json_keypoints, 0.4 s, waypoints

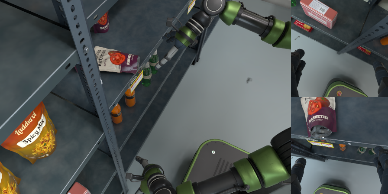R 506 -72 989, 58 15 -80, 23 -97 -1, 126, tips 0 -75 146, 12 74 147, -12 74 147. L 389 349 804, 50 6 -86, 34 -93 13, 126, tips 0 75 145, 12 -74 147, -12 -74 147. Camera 249 526 1665, 27 -48 -84, -87 -49 0
{"right": {"points": [436.1, -90.0, 1085.1, 489.2, -0.8, 990.4, 523.2, -142.9, 988.4], "thumb": [0.0, -74.9, 145.6], "index": [11.5, 73.6, 146.7], "middle": [-11.5, 73.6, 146.7]}, "left": {"points": [328.9, 341.6, 908.1, 414.0, 281.2, 814.0, 363.7, 417.1, 794.8], "thumb": [0.0, 75.2, 145.4], "index": [11.5, -74.1, 146.5], "middle": [-11.5, -74.1, 146.5]}}

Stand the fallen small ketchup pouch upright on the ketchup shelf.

{"right": {"points": [552.5, -2.6, 1105.1, 609.3, 88.9, 1014.9, 648.3, -51.9, 1015.0]}, "left": {"points": [328.2, 341.4, 908.0, 413.3, 281.0, 814.1, 363.1, 416.8, 794.8]}}
